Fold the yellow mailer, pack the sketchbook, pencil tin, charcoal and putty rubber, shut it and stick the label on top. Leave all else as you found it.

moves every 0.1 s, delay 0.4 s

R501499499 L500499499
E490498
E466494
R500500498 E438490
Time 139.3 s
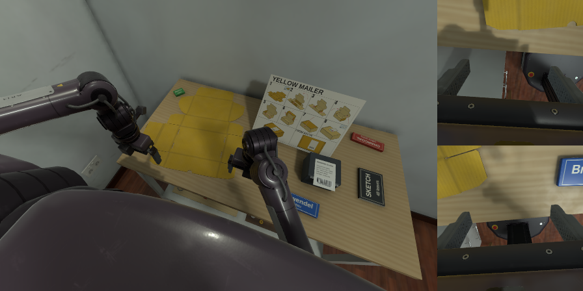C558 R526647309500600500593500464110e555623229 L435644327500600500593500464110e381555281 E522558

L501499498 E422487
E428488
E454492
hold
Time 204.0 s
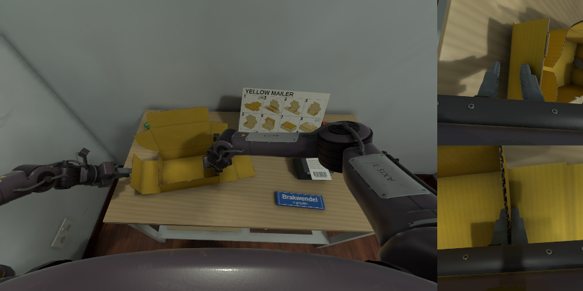C554 R498678351493591540598500517002e569578306 L414664333551574544577438515035e373562245 E500554

L538502506
L535506505500500501500
L528506504499500507500
L520505502499499514500e506508517
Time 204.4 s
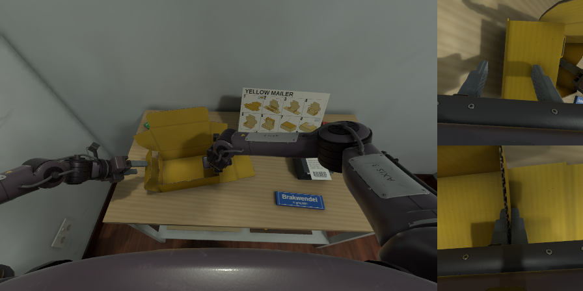C554 R498678351493591540598500517002e568578306 L427658335550574545577438515060e373562246 E500554

L511506501499499517500e507507518
L506507501499499518500
L503508501499499519500
L502510500499499519494
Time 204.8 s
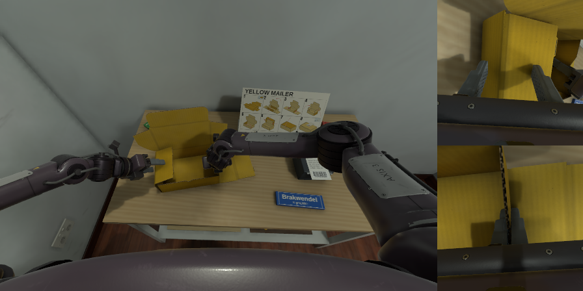C554 R498678351493591540598500517002e568578306 L441659337549575545578440515060e376568251 E500554

L500512500499499519500
L498514500498500519482
L496515500498500518500
L496517499499500517490
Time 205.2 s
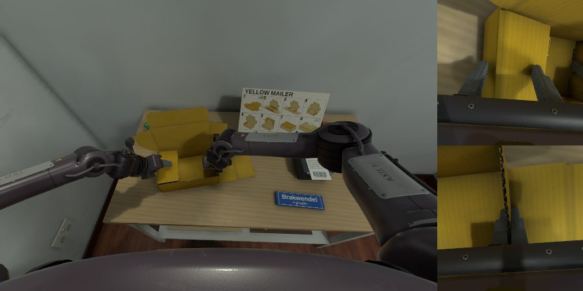C554 R498678351493591540598500517002e568578306 L445663338525586544592465517060e379572259 E500554

L489517498498499517483
L487516497497499515475
L491512498498500509500
L491512498498500505500
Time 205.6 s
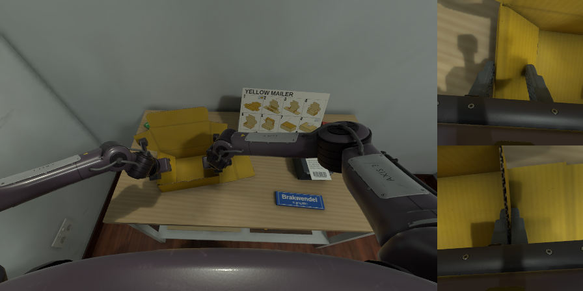C554 R498678351493591540599500517002e568578306 L444667338502591542598489518043e385579268 E500554

L490513497499499498500
L490513497499499493500
L491518497499499497500
L493523498
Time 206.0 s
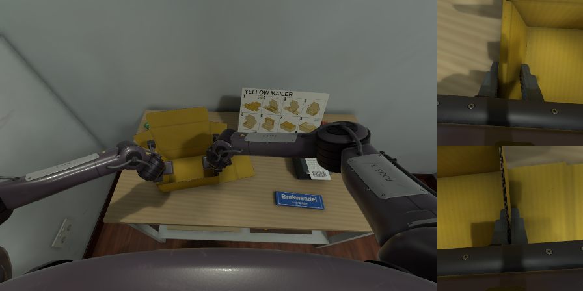C554 R497678352493591540599500517003e567579306 L441671338484590541598509518027e389582272 E500554

L494527498
L494528498497500503494e506507506
L496522498
L496517497
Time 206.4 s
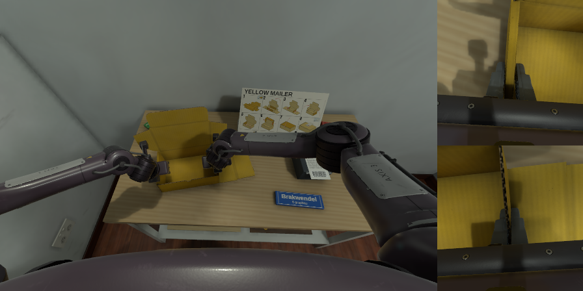C554 R497678352493591541599500517002e567579307 L440671339495590544598497518013e384579268 E500554

hold
L496516497
hold
hold
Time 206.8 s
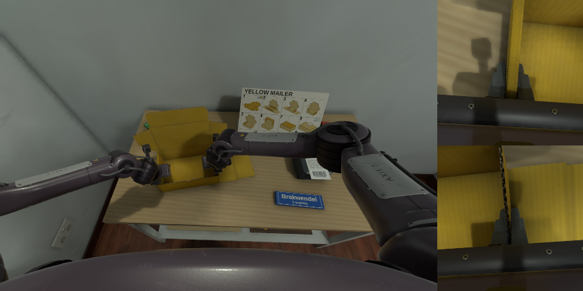C554 R497678352493591541599500517003e567579306 L440676338493590543598499518010e386581269 E500554

hold
hold
L496518497
L496520497
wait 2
R501512498 L495508497499500501516
R499513500 L495498497
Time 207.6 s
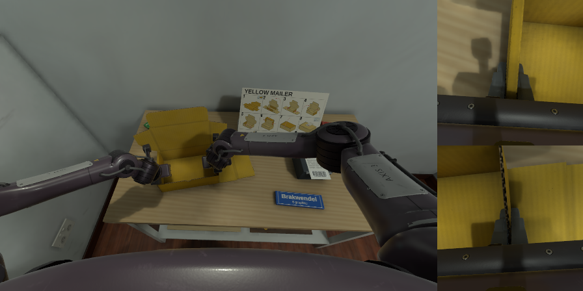C554 R497678352493591541599500517003e567579307 L439676339493590543598499518010e386581270 E500554

R499513500 L496491498
L498487499
L500492501500500504500
L501499502499500508500
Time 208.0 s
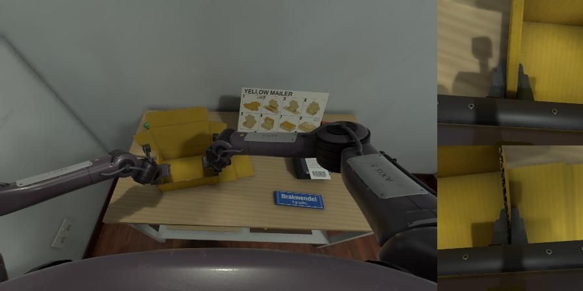C554 R497677351493591541598500517002e567579306 L439676338492591542598500518009e386581269 E500554

L501502502498500509500
L501503501498500509500
L500502500499499506500
L500501500
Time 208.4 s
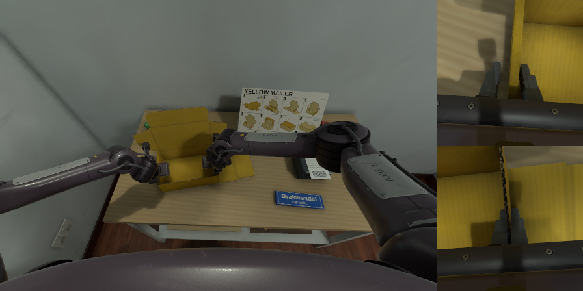C554 R497678352493591541598500518002e567579306 L439672338488590541598505518026e386580269 E500554

hold
L500501500500500500483
hold
hold
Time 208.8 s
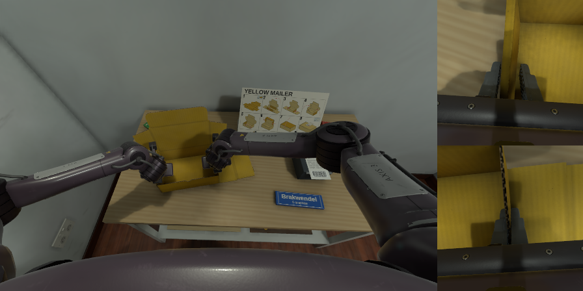C554 R497678351493591541598500517002e567579306 L439673338478589539597516519026e390584274 E500554

hold
L501501501
hold
L499502501499500503500
L499503500500500499494
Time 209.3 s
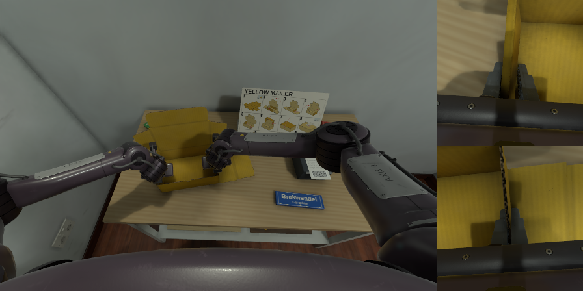C554 R497678352493591541598500517002e567579306 L439673338478589539597516519017e391584274 E500554

L499503500500499496500
L498503500501499495500
L497502500501499495500e493493494
L497506500500499498500
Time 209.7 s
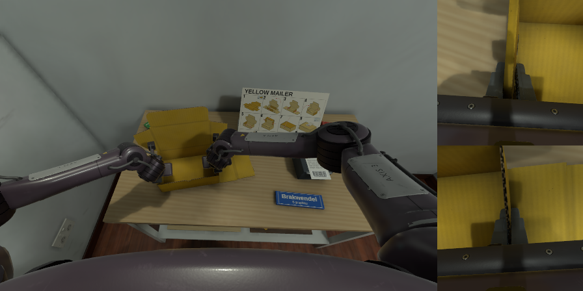C554 R497678352492591541598501518002e567579306 L439673338482590540598512518014e389583273 E500554

L497511500
L497515500
L497518499
L497519499
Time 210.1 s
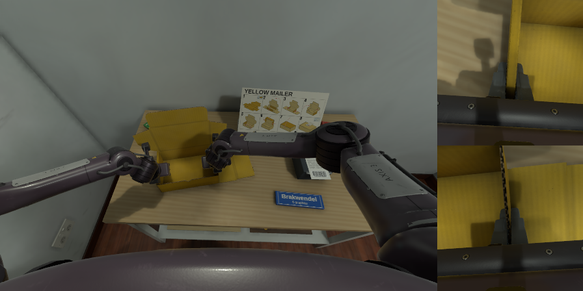C554 R497678352493591541598500518002e567579306 L439673338492590542598500518009e385580268 E500554

L497519499
L497517499
hold
hold
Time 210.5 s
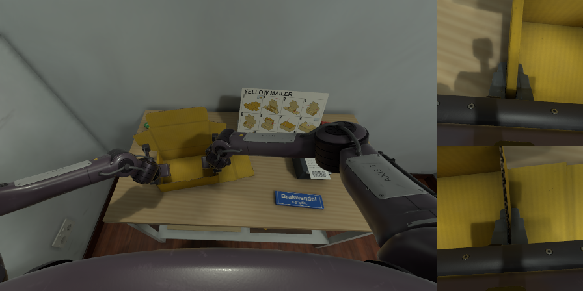C554 R497678352493591541598500517002e566579307 L439675338492590543598500519009e386581269 E500554

R499502502500500500500
hold
hold
hold
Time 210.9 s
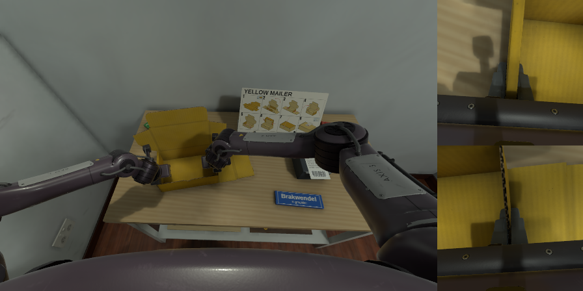C554 R496678353493591541598500517002e566579307 L439677339492591542598500519010e386582270 E500554

hold
R499501501
hold
hold
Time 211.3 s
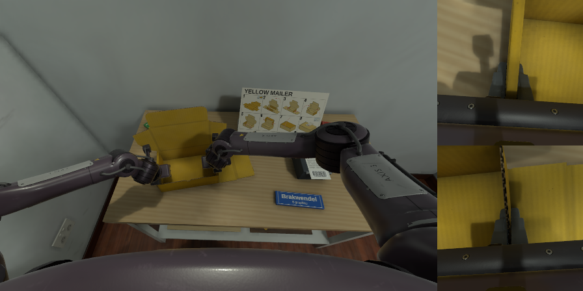C554 R497678352493591541598500518002e566579306 L439677338492591541598500519009e386582269 E500554

hold
R499500500500500500500
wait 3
R500500501500500500518 L498513499
R500498500 L499512499
R500485499500501500500 L500512499
R501470498
R499456497e513481505 L498512498501500501500
